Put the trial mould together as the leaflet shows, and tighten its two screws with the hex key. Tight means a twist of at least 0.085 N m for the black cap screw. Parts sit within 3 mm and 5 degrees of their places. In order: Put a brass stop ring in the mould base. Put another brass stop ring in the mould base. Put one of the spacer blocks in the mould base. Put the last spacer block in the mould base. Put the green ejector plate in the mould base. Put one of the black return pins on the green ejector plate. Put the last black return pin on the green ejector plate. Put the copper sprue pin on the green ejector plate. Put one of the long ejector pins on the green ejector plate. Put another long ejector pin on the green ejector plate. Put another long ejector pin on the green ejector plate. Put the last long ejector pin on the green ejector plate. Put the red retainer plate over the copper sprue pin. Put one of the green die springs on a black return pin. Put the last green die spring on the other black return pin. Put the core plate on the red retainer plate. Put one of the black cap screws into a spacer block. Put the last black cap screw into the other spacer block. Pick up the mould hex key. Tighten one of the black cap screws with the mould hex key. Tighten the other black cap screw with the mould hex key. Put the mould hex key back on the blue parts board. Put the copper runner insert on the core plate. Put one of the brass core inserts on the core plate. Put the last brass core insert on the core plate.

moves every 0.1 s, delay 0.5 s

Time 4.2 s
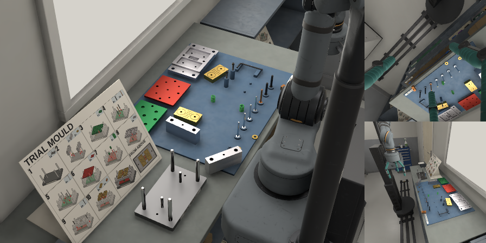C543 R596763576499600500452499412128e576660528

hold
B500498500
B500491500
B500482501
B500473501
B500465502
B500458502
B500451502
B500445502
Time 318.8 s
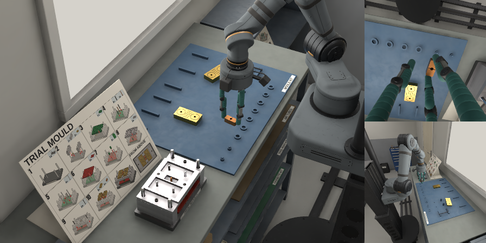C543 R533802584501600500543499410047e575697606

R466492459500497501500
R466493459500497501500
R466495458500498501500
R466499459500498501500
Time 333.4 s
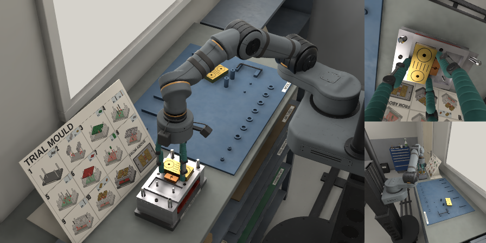C543 R491808534499600495553496415065e537721573

R501499500
R501499499
hold
hold
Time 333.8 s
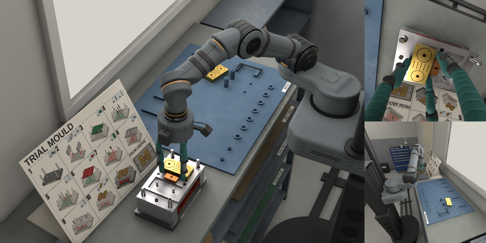C543 R491808535499600495553496415065e538720574

hold
R500498500
hold
R500498500502500500500
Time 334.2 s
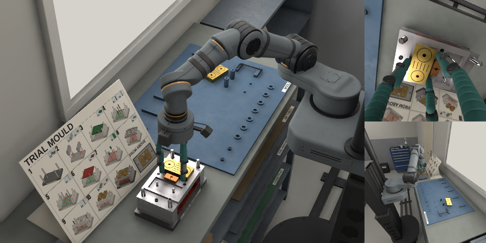C543 R491809534499600495553496415065e537721573

R501499499503500499500
R501501499504500499500
R500501499
R500500500501500500500
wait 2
R500500500501500500510
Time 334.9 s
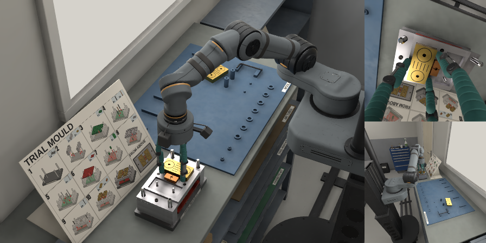C543 R491809534500600497552498415065e537721572

hold
hold
hold
hold
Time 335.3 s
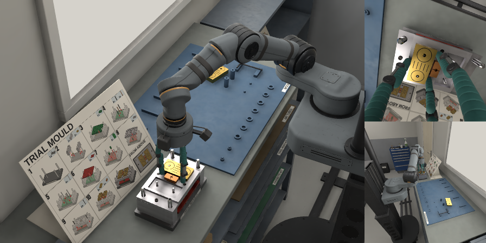C543 R491810534501600500553499415065e536722570

hold
R501496501
R501489503
R503482511500499500500
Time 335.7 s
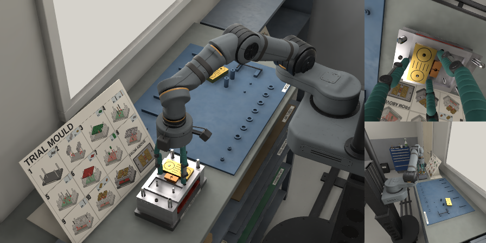C543 R491809534501600500553500415076e535722570

R506477525
R509481538500498500509
R511490547
R512498551500498499500
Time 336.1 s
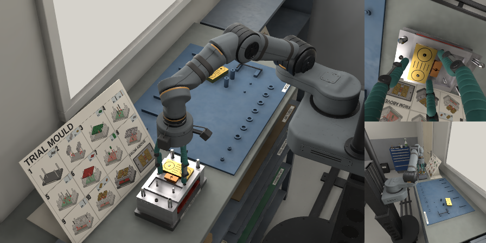C543 R491808534501600501553500415076e536721570

R513503552500497499500
R513505551
R512506551500498499500
R512506551500497499500
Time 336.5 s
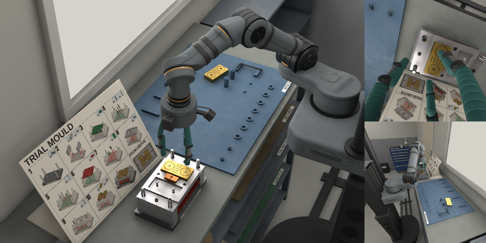C543 R494800547500600500555500416078e541714578

R512506552501498500500e516496529
R512506552501498500500e516498528
R513506552501498499500
R512506551500498499500
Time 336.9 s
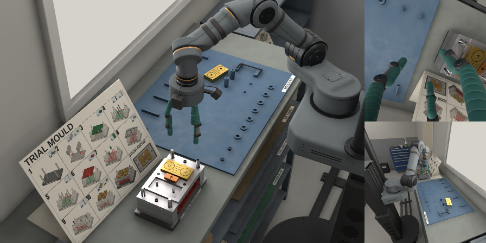C543 R500801570500600500557500418084e549708593

R511506551500498500500
R512506552501498500500
R513506552501498499500
R512506551500498499500
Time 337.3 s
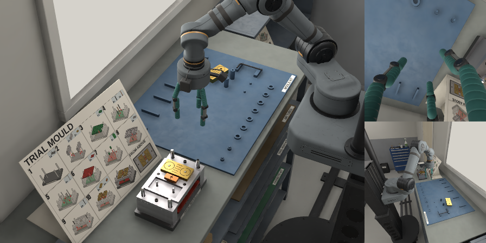C543 R505804593500600500561500420085e557706606

R512506551500498500500
R512506552501498500500
R513506552501498500500e510505524
R512506551501498500500e507509525
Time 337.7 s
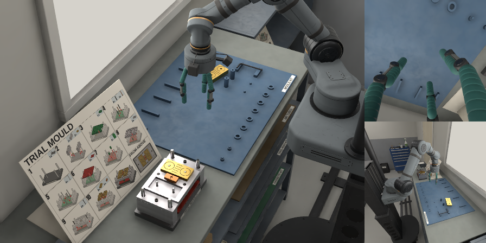C543 R511807616500600500563500423084e562705618

R512506552501498500500
R512507552501498500500
R512509551501498500500
R511512548500498500500
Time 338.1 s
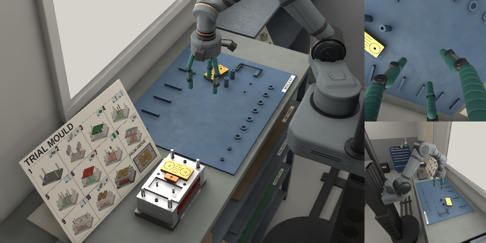C543 R517810641500600499566499425084e567706632

R510516543500498500500
R507517533501498500500
R504517518
R501512507
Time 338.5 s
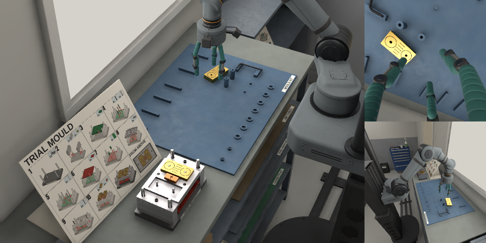C543 R522813662501600500569499427084e569708641

hold
hold
R500500500
hold
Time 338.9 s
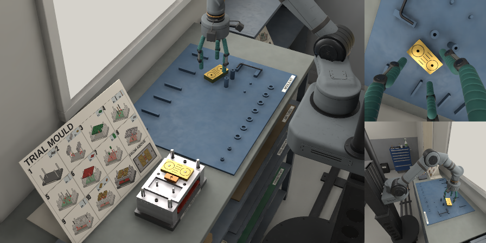C543 R526820678501600499571499429084e569714652

R500503500
R500508499
R501511499499500501500
R500511500
